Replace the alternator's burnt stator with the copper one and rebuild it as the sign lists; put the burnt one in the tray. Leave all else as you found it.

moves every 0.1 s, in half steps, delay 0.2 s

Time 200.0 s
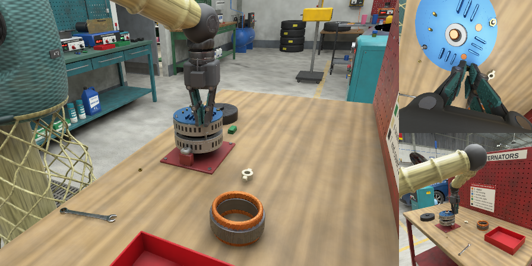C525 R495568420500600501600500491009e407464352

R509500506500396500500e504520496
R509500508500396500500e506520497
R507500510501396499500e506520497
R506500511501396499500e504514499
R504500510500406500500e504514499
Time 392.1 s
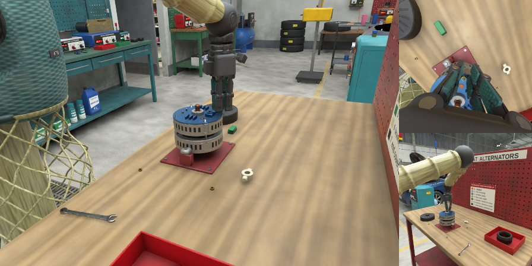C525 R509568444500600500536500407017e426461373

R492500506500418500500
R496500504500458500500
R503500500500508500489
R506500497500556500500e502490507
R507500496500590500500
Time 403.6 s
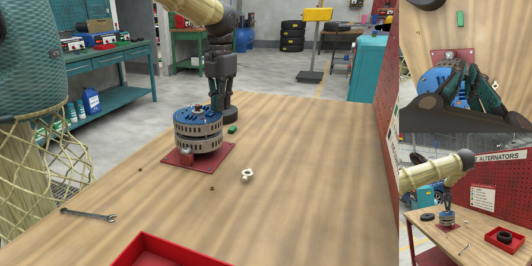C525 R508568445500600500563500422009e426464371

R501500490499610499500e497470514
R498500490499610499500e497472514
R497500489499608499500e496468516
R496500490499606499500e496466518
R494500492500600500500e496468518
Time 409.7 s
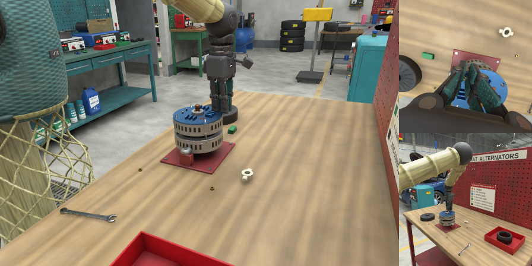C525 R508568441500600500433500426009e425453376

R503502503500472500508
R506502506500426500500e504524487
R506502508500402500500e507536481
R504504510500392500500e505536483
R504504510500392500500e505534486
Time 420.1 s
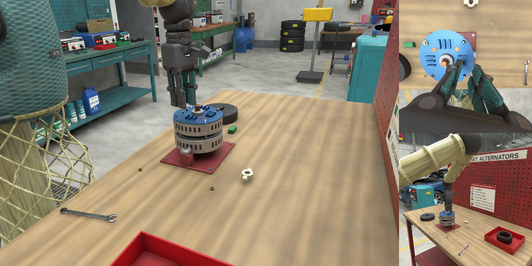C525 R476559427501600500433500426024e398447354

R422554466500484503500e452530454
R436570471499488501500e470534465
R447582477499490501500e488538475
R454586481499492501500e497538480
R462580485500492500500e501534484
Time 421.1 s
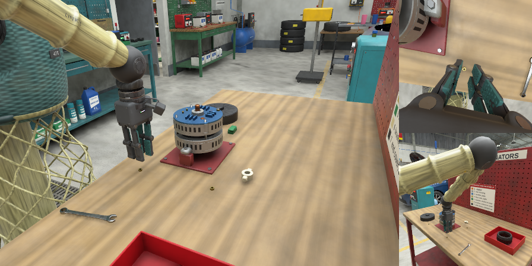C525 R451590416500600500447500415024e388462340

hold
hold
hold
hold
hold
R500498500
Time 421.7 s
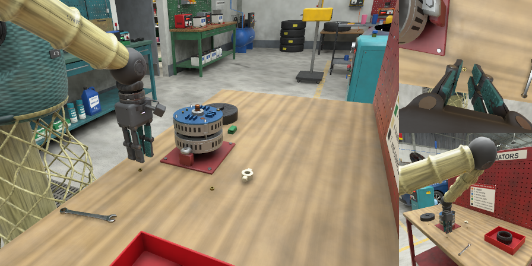C525 R451590416500600500447500415024e388462340

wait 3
R487514510500498500494
R476530516
R476544516e520520502
R485548510
R490542504
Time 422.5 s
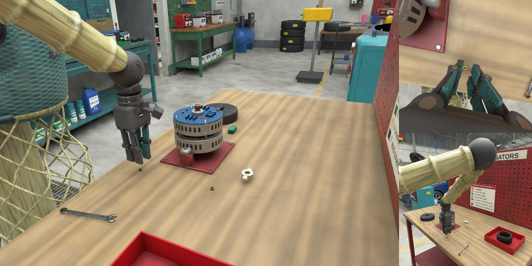C525 R448593417500600500448500415017e390463341

R497528503
R500512503
hold
hold
R500506500500500500491
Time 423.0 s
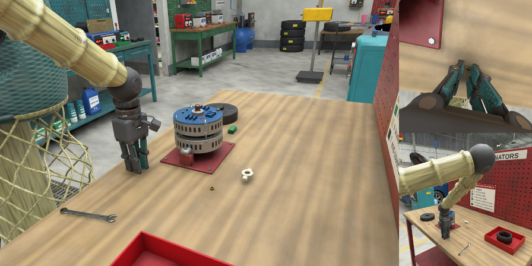C525 R446601418500600500448500415017e394467342

R500506500500500500491
R500506500500500500491
R499506499497500500497
hold
R500506500500500500500
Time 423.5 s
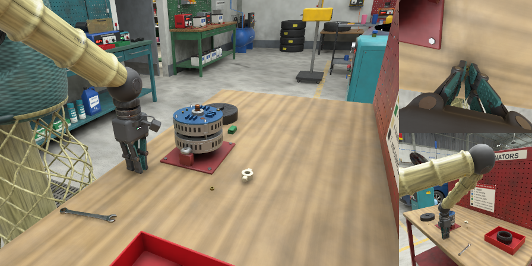C525 R446601419500600500448500415009e394467342

hold
hold
R500486500
R500464500499498501500e483486495
R506436503499488499500e472476492
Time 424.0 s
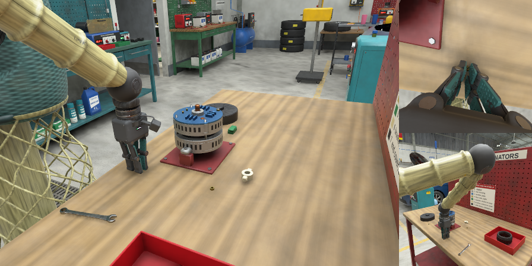C525 R446601419500600500448500415009e394466342

R511418508500476500500e470466496
R526410514499456501500e480458506
R539410518499436501500e493458516
R547414520500420500500e500466517
R548420522500414500500e506472517
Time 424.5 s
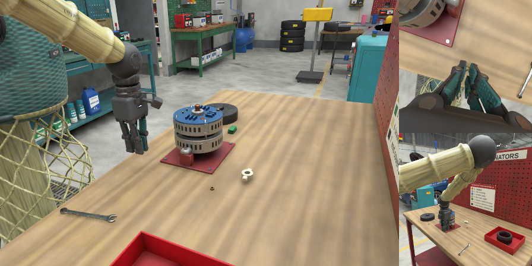C525 R450582420500600500471500404009e388457342

R548434522499414501500e516482518
R551444522499414501500e522490518
R551458522500412500500e526498517
R550468523500412500500e530500518
R546478522500418500500e531504516
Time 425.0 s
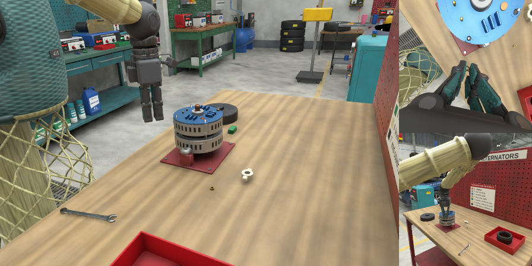C525 R462564425500600499540499408009e390453346

R540486519500430500500e529506516
R527500512500450500500e521508510
R516510507500472500500
R506508503500488500500
hold
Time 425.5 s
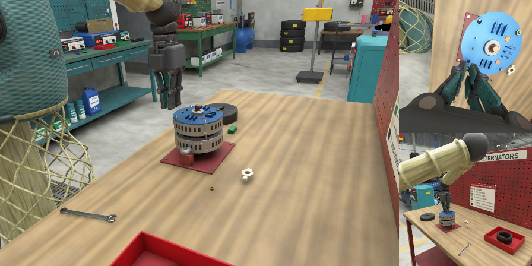C525 R474560430500600500590500456009e399454350

hold
hold
hold
hold
hold
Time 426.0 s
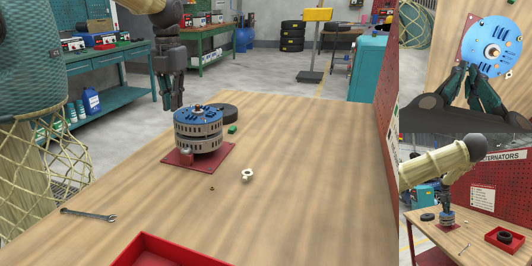C525 R474561430500600500591500459009e399454350

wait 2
R500516503
R501530504
R501530504
R500520503
R499514501
R499510501
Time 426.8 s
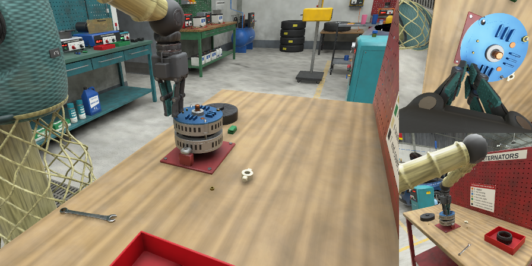C525 R474566431500600500591500459009e401456351

hold
R500504500
hold
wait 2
R497504503500542500500e500500500
R494502506500584500500
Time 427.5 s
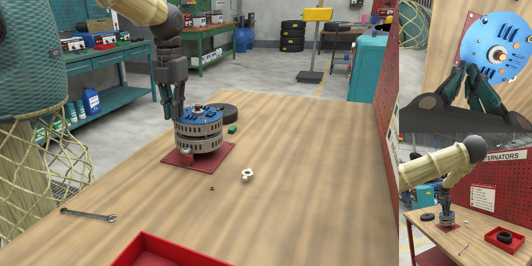C525 R474567431500600500591500459009e402456351

R496502507500602500500e503480514
R496502507500604500500e505478515
R497502509500604500500e507476518
R500502508500606500500e509472522
R502502510500604500500e509474525
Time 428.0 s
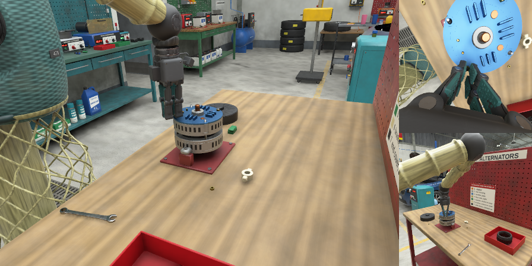C525 R473567432500600500527500404009e402451355

R503502508500606500500e510472527
R506502508499606499500e512470528
R507502507499602499500e510470530
R507502504501590499500e509472531
R506502503501556499500e505482518
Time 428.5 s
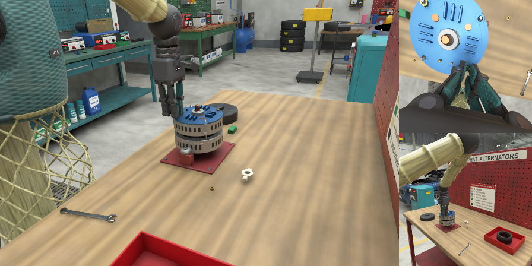C525 R473567435500600499436499423009e405443362

R503502500500520500500
hold
hold
R499502496500458500508e495516485
R496504493500416500500
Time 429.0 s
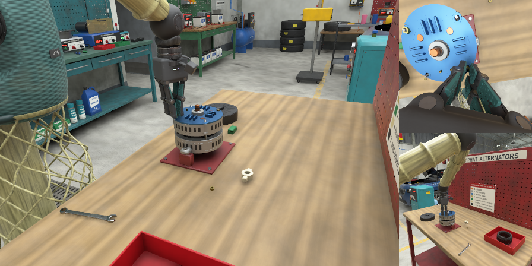C525 R474567435500600500419500442009e406441365

R496504490500398500500e491536466
R497500492500396500500e491534469
R498500493500396500500e491532472
R498498493500396500500
R500498492500396500500e491526478
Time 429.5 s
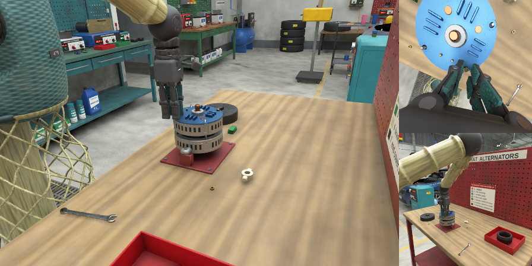C525 R473568433500600500493500400017e403449357

R504500493499396501500e495530479
R504502493499396501500e498526484
R507500496500398500500e497522486
R506500497500410500500e497520486
R501500499500446500500
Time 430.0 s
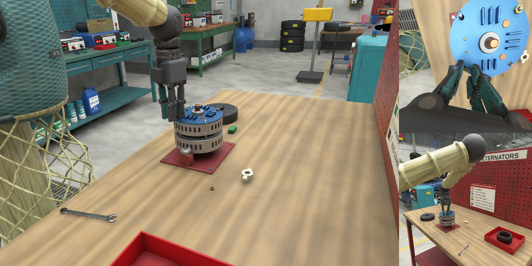C525 R474568431500600500579500439017e402456352

R500500500500490500489
R496498504500544500500e500490506
R494498506499582499500
R496498507499600499500e503478514
R497498509500604500500e504482513
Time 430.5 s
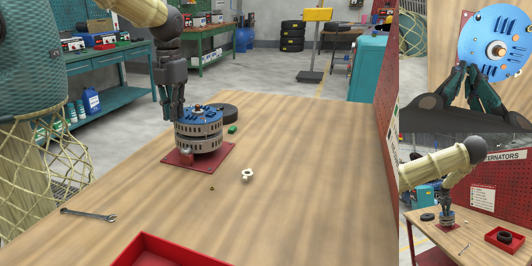C525 R473568431500600500574500433009e402455352

R499498510501606499500e506474520
R502498510500606497500e506470523
R503498508499606499500e508472524
R506498508500604500500e509470525
R507498507501604499500e509468528
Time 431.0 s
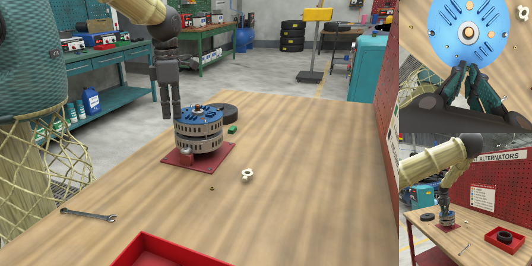C525 R472568434500600499486499401009e404449357

R507498507500604497500e508466530
R507498504499592499500e509470528
R506498500499552499500
R503498497500506500508
R500498494500452500500e493514485
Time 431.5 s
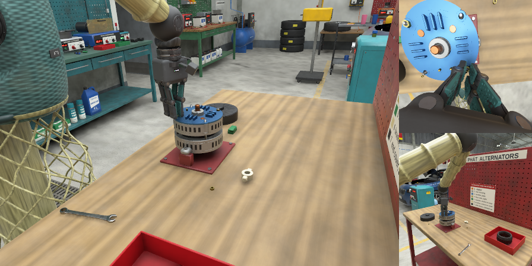C525 R474568436499600500421499439009e406442363

R497498492499416499500e490526473
R496500493499400499500e491530472
R496500493500396500500e491530472
R497500494499396501500e492528476
R500500492499398501500
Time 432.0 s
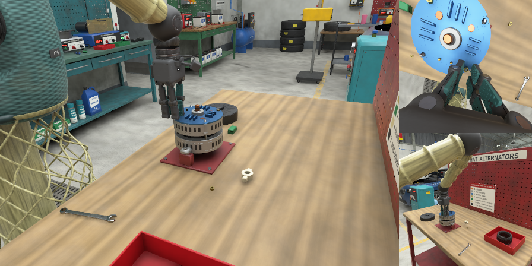C525 R473568434500600500479500402017e404448358

R503500491500396500500e493528479
R504500493500396500500e492530476
R504500493500396500500e495528482
R506500494500398500500e497524486
R506500497500414500500e498520490
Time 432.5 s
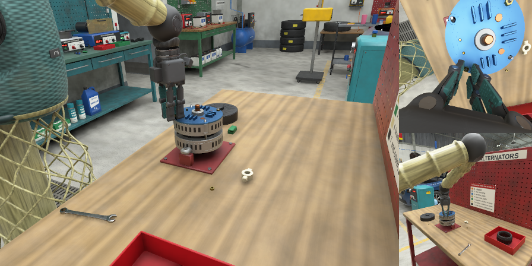C525 R473568431500600500561500421017e402454353

R503500500499454501500
R499500501500502500489
R496500504500552500500e500490506
R493500507500588500500
R496500507499602499500e505476515
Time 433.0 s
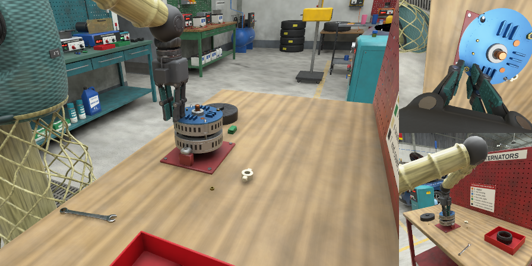C525 R474568431500600500583500444010e402457351

R497498509499604499500e506476517
R499498510500604500500e506476517
R500498508500606500504e507474521
R503498508500606500500
R503498508499604499500e509466528
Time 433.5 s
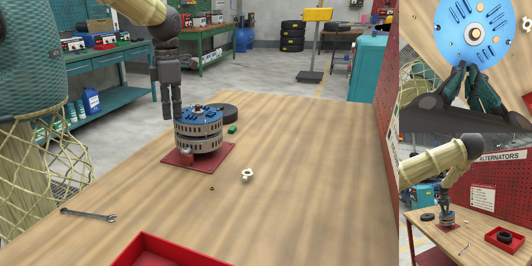C525 R473568433500600500512500401009e403452355

R506498508499604499500e509470528
R507498507499604499500e510470530
R507498504499584499500e508472527
R504498501499542499500
hold
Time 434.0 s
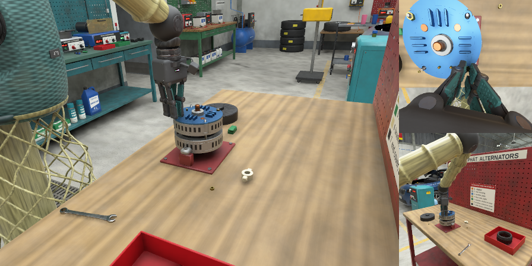C525 R473568435499600500426500433009e405444362

R501498499500502500500
hold
hold
R499498496499458499510
R496498493499416499508e491524475
